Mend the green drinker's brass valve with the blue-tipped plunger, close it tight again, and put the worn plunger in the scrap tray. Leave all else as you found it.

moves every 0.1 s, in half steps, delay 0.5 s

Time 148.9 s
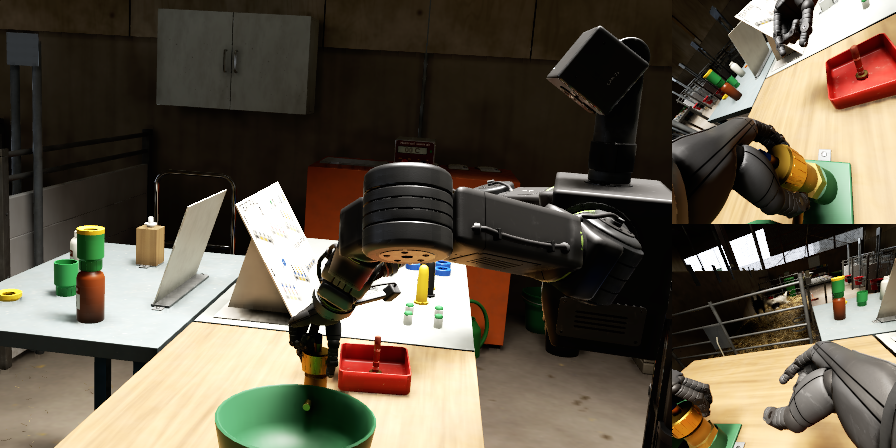C511 R509594579472557423406500534019t513517605i513562606m505537562r491534555l482533550e594559659 L503607534501600499560499420053t513493604i520428605m505428605r492466555l482468550e525533446

L499496496496366503500e513408668
L502496498496366501500e527424656
L502496498496366501500e537440640
L502496500498378500500t500494500i500505500m500505500e535460612
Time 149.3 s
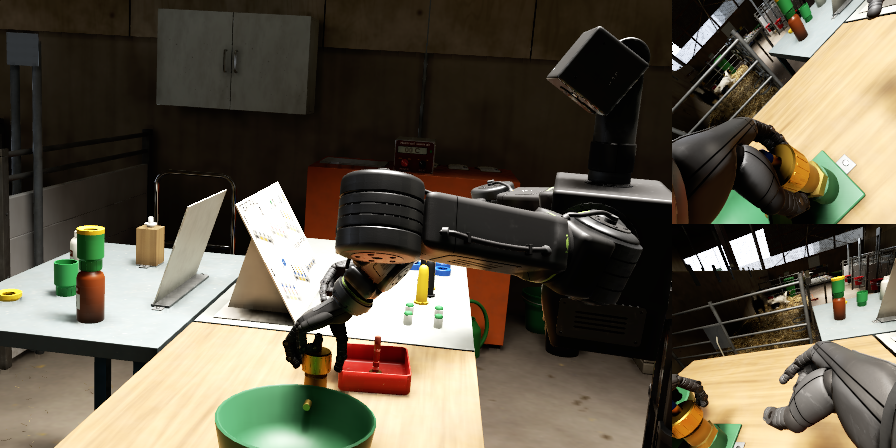C511 R509594579472557423406500534019t513517605i513562606m505537562r491534555l482533550e594559659 L503607534502600501599499485053t513493604i520428605m505428605r492466555l482468550e518533460

L500496500500408500500
L500496500500442500500t500495500i500505500m500505500
L500498498500472500500t500496500i500505500m500505500
Lt500500501i499500500m500505500
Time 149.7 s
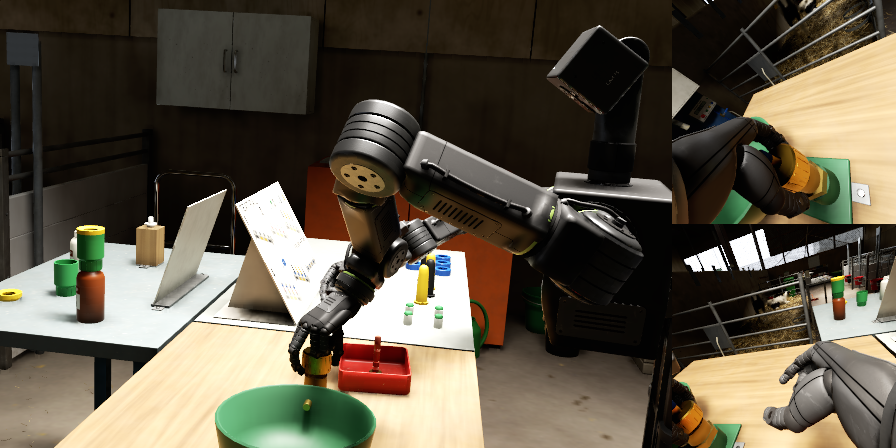C511 R509594579472557423406500534019t513517605i513562606m505537562r491534555l482533550e594559659 L503607534500600500571499570053t513493604i520428605m505428605r492466555l482467550e520515495

L502498498500500500500t501495500i499502500m500502500
Lt502479496i499509498m500508497r500500498l500499499
L502500500500504500500t503466490i499517497m499515495l501500498
L502500498500510500500t504462486i498519495m499518493r500500497l501500498
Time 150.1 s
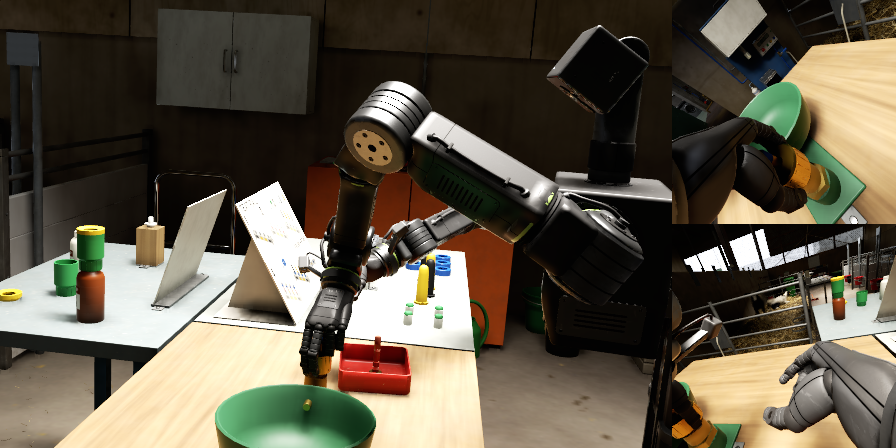C511 R509594579472557423406500534019t513517605i513562606m505537562r491534555l482533550e594559659 L503607534500600500526500597043t512488604i520433605m505433605r492466555l482467550e522513503

L502498498500524500500t504462485i498521495m500520493l501500498
L502498498500546500500r500500498l500500498e510482497
L502498498500578500500r500500498l500500498
L502498498500602500500r500500498l500500498e505478461
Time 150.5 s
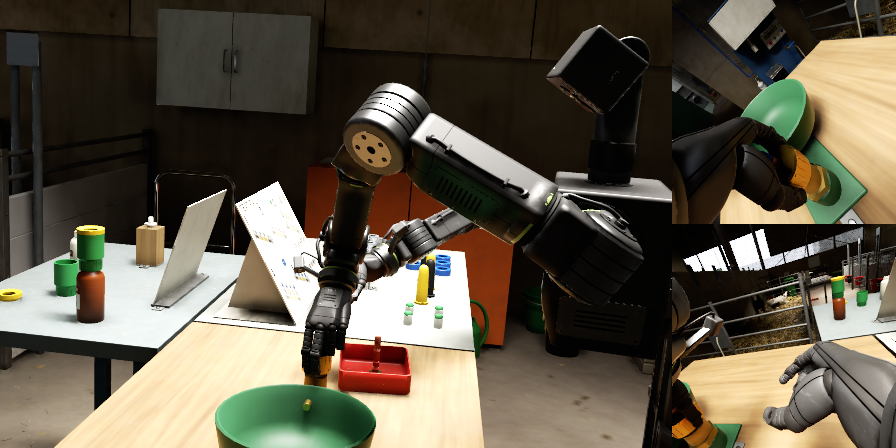C511 R509594579472557423406500534019t513517605i513562606m505537562r491534555l482533550e594559659 L503607534500600500524500597039t512487605i520434605m505435605r492466554l482467549e522513503

L502498498500614500500e493494430
L500498498500618500500r500500498l500499498e486504409
L502498498502618500500e485514391
L502498500502618500500e479544364
